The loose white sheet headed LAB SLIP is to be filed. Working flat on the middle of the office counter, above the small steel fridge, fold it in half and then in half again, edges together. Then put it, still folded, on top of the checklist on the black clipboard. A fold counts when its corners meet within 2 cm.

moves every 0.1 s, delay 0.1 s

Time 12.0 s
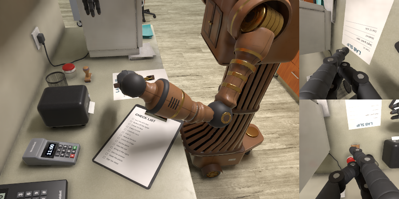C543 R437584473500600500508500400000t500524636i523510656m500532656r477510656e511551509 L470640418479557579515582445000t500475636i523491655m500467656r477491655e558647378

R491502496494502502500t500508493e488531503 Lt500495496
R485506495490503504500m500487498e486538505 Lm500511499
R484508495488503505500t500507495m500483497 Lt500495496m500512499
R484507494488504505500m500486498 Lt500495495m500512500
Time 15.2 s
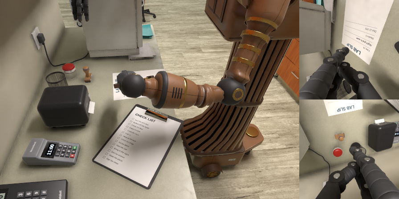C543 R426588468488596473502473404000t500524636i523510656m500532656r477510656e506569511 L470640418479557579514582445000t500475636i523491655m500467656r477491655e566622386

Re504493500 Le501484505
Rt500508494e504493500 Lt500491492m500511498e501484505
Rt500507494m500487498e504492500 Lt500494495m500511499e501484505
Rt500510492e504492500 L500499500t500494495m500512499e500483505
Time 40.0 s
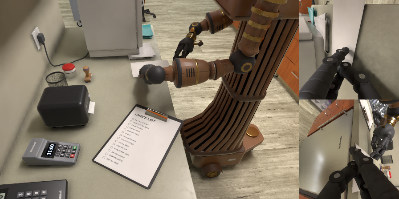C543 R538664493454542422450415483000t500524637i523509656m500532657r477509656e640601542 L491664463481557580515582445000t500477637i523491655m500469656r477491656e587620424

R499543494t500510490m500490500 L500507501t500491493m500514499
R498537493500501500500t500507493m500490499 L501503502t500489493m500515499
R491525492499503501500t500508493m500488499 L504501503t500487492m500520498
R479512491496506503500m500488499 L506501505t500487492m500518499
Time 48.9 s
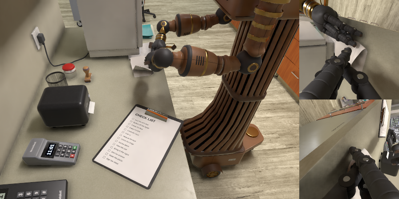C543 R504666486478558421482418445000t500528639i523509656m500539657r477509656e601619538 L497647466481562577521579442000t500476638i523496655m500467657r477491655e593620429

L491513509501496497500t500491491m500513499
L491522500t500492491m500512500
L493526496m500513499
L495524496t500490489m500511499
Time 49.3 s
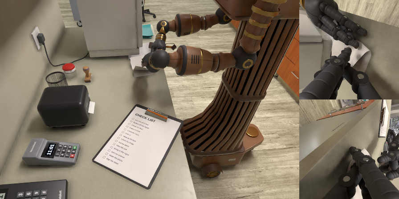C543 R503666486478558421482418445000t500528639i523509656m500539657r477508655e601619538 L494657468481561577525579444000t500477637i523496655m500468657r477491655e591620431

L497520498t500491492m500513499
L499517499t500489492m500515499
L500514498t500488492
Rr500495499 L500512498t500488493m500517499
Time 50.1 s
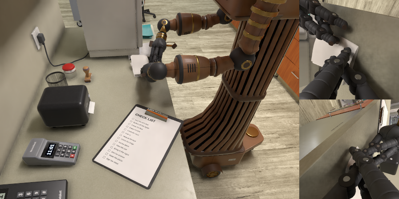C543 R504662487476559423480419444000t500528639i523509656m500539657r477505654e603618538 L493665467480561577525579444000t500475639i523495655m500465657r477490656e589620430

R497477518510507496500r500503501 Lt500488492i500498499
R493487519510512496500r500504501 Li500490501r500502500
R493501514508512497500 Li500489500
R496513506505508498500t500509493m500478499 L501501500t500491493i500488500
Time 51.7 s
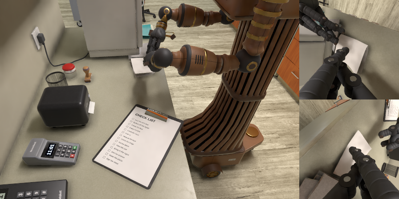C543 R501655495470571436467430437000t500528639i523509656m500539657r477510656e604618535 L498646462480562576525578443000t500474640i523491655m500463657r477491655e595620424

Rt500508494m500479498 Lt500492493m500520500
Rt500508494 Lt500493494m500520499
Rt500507494m500481498 Lt500492493
Rm500480499 Lm500519499
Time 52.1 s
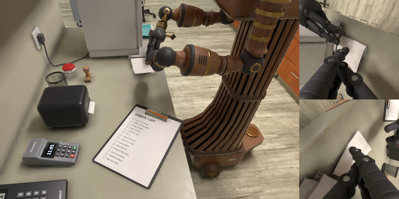C543 R500655495470571436467430437000t500528639i523509656m500537657r477510656e604618535 L499646462480562576525578443000t500475640i523491655m500464658r477491655e595620423

Rt500506493m500481499
Rt500508491m500480499 L501499498t500492492
Rt500508491m500482500
Rt500509490 L500500500t500492491
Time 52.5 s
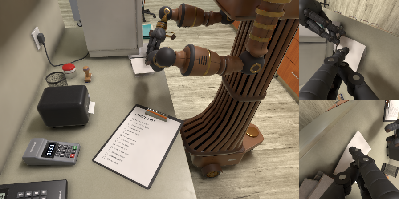C543 R501655495470571436467430437000t500526638i523509656m500536657r477510656e604618535 L499646461480561576525579443000t500476640i523491655m500465657r477491655e595620423

Rt500510489m500483500 Lt500491491
Rt500509491m500485500 Lt500490490
R500500502t500509491 L500502502499500501500t500491492m500515499
R500502509503502499500t500509491m500486499 L497512510499500502500t500492492
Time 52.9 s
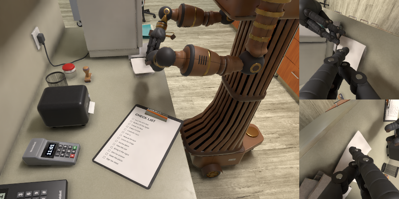C543 R501655496470571436467430437000t500525638i523509656m500536658r477510656e604618536 L499646462480562576525578443000t500476639i523491655m500466657r477491655e596620424

R500503515505503498500t500509492m500487499 L494521518499499504500m500514499
R500502512503502499500t500507493 L492525521499499505500t500492493
R500502504t500508492m500488499 L493525519498499504500m500512498
R500510500t500506494m500488498 L496523511t500492493m500512499
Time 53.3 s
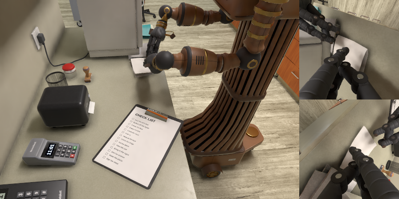C543 R501657500469574440464433436000t500524638i523509656m500534657r477510656e604618538 L496658471475562575521579442000t500477639i523491655m500467657r477491655e596620434

R500516500m500488498 L499520503500499501500t500492492m500512499
R500516500t500506494 L500516500t500493493m500513499
R501514500m500489499 L501514500t500493493m500512500
R500511500t500507494m500488500 L500511500t500494493m500513499
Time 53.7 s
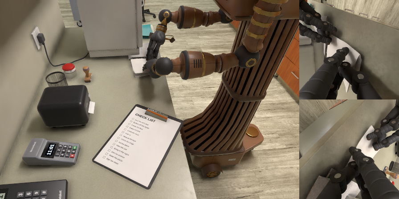C543 R501663500469574440464433435000t500524637i523509656m500532656r477510656e604618540 L495664471474561575521579442000t500477638i523491655m500467657r477491655e596620435

R500508501t500509494m500487500 L500507500t500492493m500513500
R500504500t500510494m500486500 L500503500t500490493m500514499
R501499500t500513492m500484499 L500499500t500488492m500514499
R500489499t500512492m500483499 L500488500t500485490m500515499
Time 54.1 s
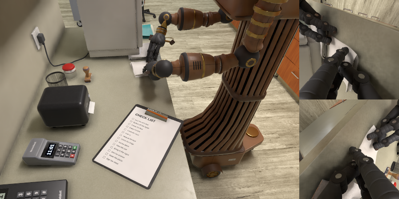C543 R501665500469574441464433435000t500526638i523509656m500534657r477510656e604618540 L496665471474561575521579442000t500476639i523490656m500467657r477490656e595620434

R500478500t500513491m500483499r500498499 L499479505500501500500t500487491m500516499
R500473502m500481499r500499500 L494483523503505501500t500486491m500517499
R501475504t500510493 L489494536505507502500t500488492
R500485503m500480499 L491508526
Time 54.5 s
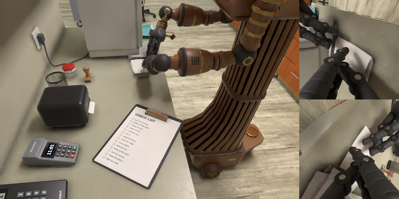C543 R501655501469574441464433435000t500527639i523509656m500537657r477510656e604618540 L493660480478558578516582444000t500474639i523491656m500464657r477490656e591620441

Rm500481500 L496517510t500490492m500519499
Rt500508492 L500517500t500491492m500519500
Rt500508493m500481500 L501511498t500491491m500519500
Rt500508493m500482499 L501505499
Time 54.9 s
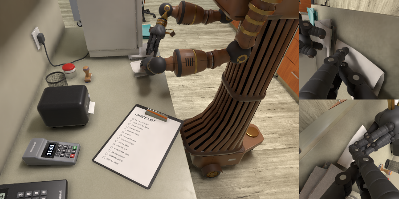C543 R501654501469574441464433435000t500525640i523509656m500538658r477509656e604618540 L492666482479557579515582445000t500476640i523490656m500463658r477490656e589619442

R501500501t500509492m500483499 L501499500t500489491m500519500
Rt500509492m500484499 L500490501
Rt500508493m500484498 L501480499t500487491
L505472493t500486490
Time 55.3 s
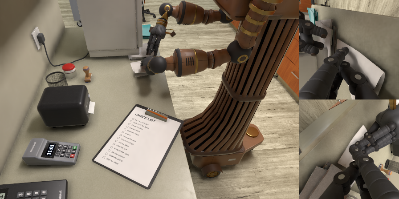C543 R501654501469574440464433435000t500526639i523509656m500536657r477509656e604618540 L492662482478558579515582444000t500477641i523491656m500463658r477490656e590619442

Rt500508493 L511470487
Rt500507493m500484499 L516476481499498499500t500487491
Rm500485499 L520484477498497499500
Rt500507492m500484499 L524490473497496499500t500489492m500517499
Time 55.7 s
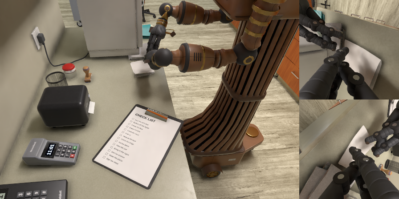C543 R501654501469574440464433435000t500526638i523509656m500535657r477509656e604618540 L500651472476560577518580443000t500477641i523491656m500463658r477490656e598620437

Rt500506493m500486500 L524493472497496499500t500489492m500517499
Rt500506493m500485500 L515496483t500489493m500516498
Rm500486500 L504499495t500489493m500517498
Rm500487500 L499500500t500490493
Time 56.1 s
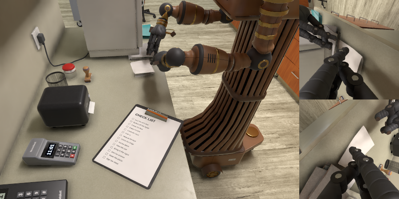C543 R501654501469574441464433435000t500524638i523509656m500534657r477509656e604618540 L505650466474562575520579442000t500474640i523491656m500464657r477490656e605620430

Rt500507493m500489499 Lt500494495m500518497
Rm500490499 Lm500519498
Rt500508492 Lt500496495m500520498
Rt500509492m500490499 Lt500495494m500517499
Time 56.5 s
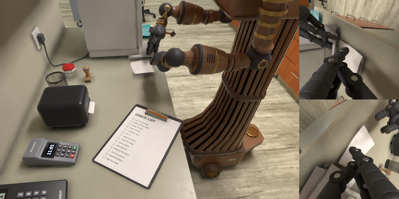C543 R501654501469574440464433435000t500524637i523509656m500533657r477509656e604618540 L505650466475562575520579442000t500474639i523491656m500465656r477490656e605620429

Rt500507494m500489499
R500499500t500508492 Lt500493492m500518499
Rt500509493m500488498 Lm500514500
Rt500507494m500490499 Lt500493492
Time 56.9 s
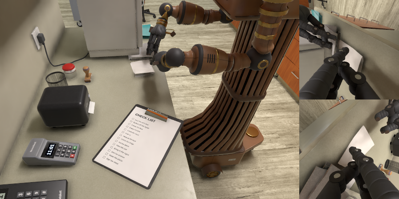C543 R501654501469574440464433435000t500524637i523509656m500533656r477509656e605618540 L505650466475562575520579442000t500476639i523491656m500467657r477490656e605620429

Rt500507494m500489499 Lt500493492m500517499
Rt500508493m500490500 Lt500499496i500493501m500513500r500494501
Rt500506494 Lt500520508i500467501m500494500r500467501
Rt500507492 Lt500555516i500433491m500470496r500434491
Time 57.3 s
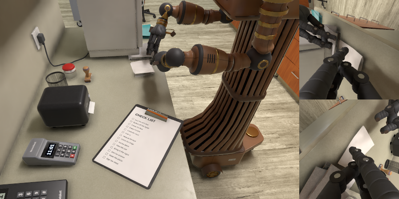C543 R501654501469574441464433435000t500525637i523509656m500533656r477509656e605618540 L505650466475562575520579442000t500481640i523483657m500468657r477483657e605620429

Rt500507493 Lt500586509i500425481m500457490r500425481
Rt500510491m500488499 Lt500586498i500439476r500439476
Rt500508493m500489499 Lm500478491
Rt500508494 Lt500533490i500485489m500486493r500485489
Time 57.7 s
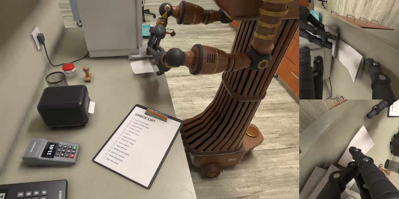C543 R501654501469574440464433435000t500524636i523509656m500533656r477509656e605618540 L505650466475562575520579442122t500570648i523405636m500431650r477405636e605620429

Rt500506494
Rt500507494 Lt500504498i500494494m500495497r500494494
R489501494498502502500t500506495 L506497499502498498500t500498501m500502500
R473503484494505505500t500508494m500490499 L514493496506495496500t500488504i500495496m500518504r500495496
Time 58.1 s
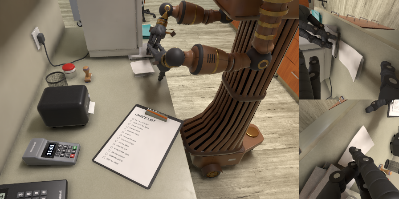C543 R499654500467573440464432437000t500524637i523509656m500533656r477509656e604618539 L506649466474561575522579443126t500576645i523403634m500429650r477403634e606620429

R469505482491507506500t500506495 L518491494508493495500t500477506i500499500m500533504r500499500
R477506486491508506500 L519490494509492494500t500465506i500503502m500552498r500503502
R487513492496506503500t500508493m500489499 L518492495509493494500t500504497i500496496m500485493r500496496
R496523497501503498500t500506495 L516495495509493494500t500512494m500472492r500494495
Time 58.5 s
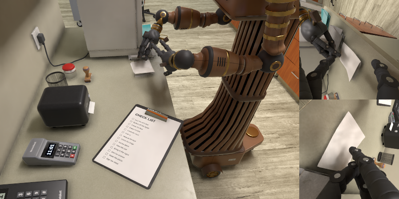C543 R488658494456564437463423448000t500525637i523509656m500533656r477509656e599618536 L514645463471554579535583456067t500552651i523404634m500468653r477404634e616617421

R499524500503501497500t500506494m500489500 L513498496508493495500t500515494m500469494
R499518500502501498500 L511501497507493495500t500502496
R500511500t500507492m500489500 L510503499507494495500t500495498m500500498
Rt500507494m500486499 L509503503507494495500t500492499m500501500
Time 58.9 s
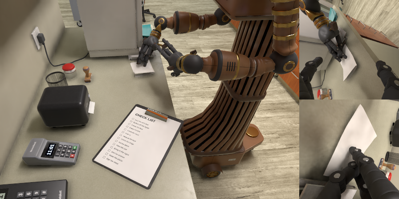C543 R488666494458567439460426446000t500524636i523509656m500533656r477510656e598619535 L519645462467547582546584470109t500564646i523398629m500437647r477397629e624615416

R511501502498501502500t500511493m500486500 L509503506507494496500t500484500i500503502m500516502r500502502
R526502502495503504500t500514491m500485500 L509504508507494496500t500497500i500499500m500503500r500501500
R535502502494505504500t500512493m500483499r500498499 L509504510507494495500m500502499
R538502502493505504500i500499499m500483499 L508503511507494495500t500503499m500500498r500499499
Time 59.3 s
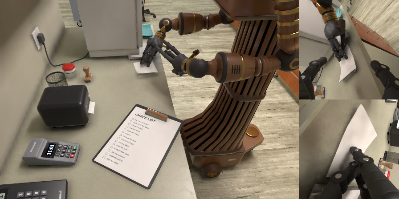C543 R499666494451560437461420454000t500526638i523510656m500536657r477511656e609616536 L523647466462540583555582485096t500557645i523397629m500444647r477401632e630613420

R537502502493503503500t500510493r500497499 L507503511506494496500t500500499m500502499
R536502503494502502500t500510493i500499499r500497499 L505503512506494496500t500497500m500504500
R526501503496502501500t500512491 L504504512507495495500t500495500m500505500
R512501501t500510493m500481499r500496499 L503504510507495495500t500495500m500505500
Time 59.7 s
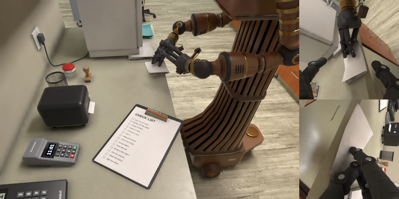C543 R511667495447554435462416461000t500527638i523509655m500537657r477511656e624611537 L525649471457535584561579498089t500555645i523397629m500448647r477399631e634612427

Rt500510492 L502504508506495496500m500505500
Rt500509493r500495499 L501504507504496497500t500497500m500505500
Rt500510493i500500501 L501504507t500493500m500505500
Rm500479500 L501504508t500497500m500505500
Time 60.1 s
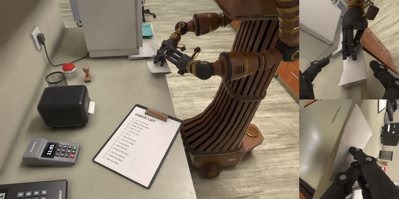C543 R512666495447554434463416461000t500527639i523509655m500537657r477511656e625611537 L526650474455532583564577505080t500551645i523397629m500453647r477399631e635611432

Rr500494499 L501504508500500500500t500491500m500505500
Rt500509494 L501504507t500499500i500501501m500506500
Rm500478500 L501505507t500489500i500504504m500520498r500501500
Rt500509493m500479500 L500506507t500496500i500501500m500505500r500498498
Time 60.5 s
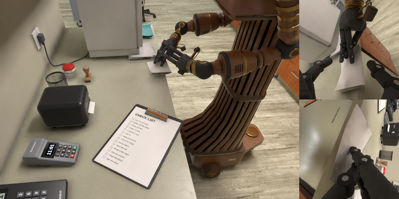C543 R512666495447554434463416461000t500526640i523509656m500540658r477510656e625611537 L526652477455532583564577505066t500546645i523398630m500462646r477400631e635611437

Rm500479500r500493498 L500507506t500498500m500503500
R500501500m500479500 L500507505t500489499i500501501m500515497r500498498
L499507505t500496500i500498498m500501500r500496497
Rt500510493 L499507505t500495500m500500501
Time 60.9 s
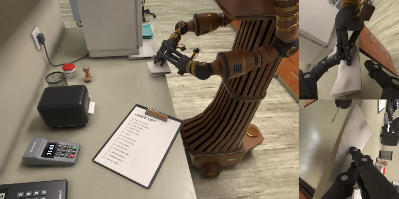C543 R511666495447554434463416461000t500525640i523509656m500539658r477510656e625611537 L526656480455532583564577505047t500537645i523399630m500473645r477401633e634611440

Rt500511492 L499507504t500495500i500499499m500496502
Rr500493498 L498507504
Rt500510493m500481500 L498506503t500495500m500501500
Lt500494499i500503502m500511498r500499499
